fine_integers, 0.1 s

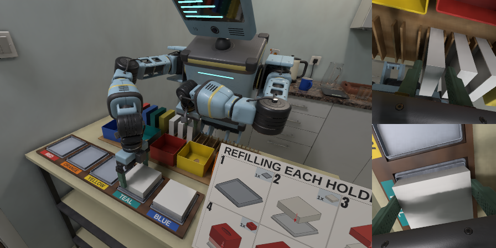R 597 -116 851, 0 -1 -100, -100 0 0, 107. L 272 -51 924, -38 -5 -92, 1 -100 5, 38. Base. Camera 948 252 1339, -78 -38 -49, -47 88 5
59748,-11594,85054,22217,-22112,39,10730,27199,-5100,92376,30280,7,-6049,3781,0,0,0

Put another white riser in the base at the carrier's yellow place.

59824,-11660,84154,22221,-22131,24,10353,27211,-5242,91377,30290,13,-6033,3781,-25,-18,1
